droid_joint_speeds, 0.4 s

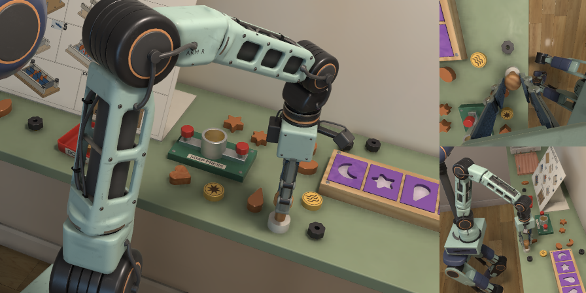R joints -15 9 -36 111 5 63 45, 413 -126 1009, 0 -1 -100, -93 -38 1, 35. Torso joints 293. Camera -412 -400 1794, 70 36 -62, 51 -85 9

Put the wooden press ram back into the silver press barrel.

[-0.03, -0.12, 0.02, -0.23, -0.09, 0.31, 0.06, 0.99, 0.000]
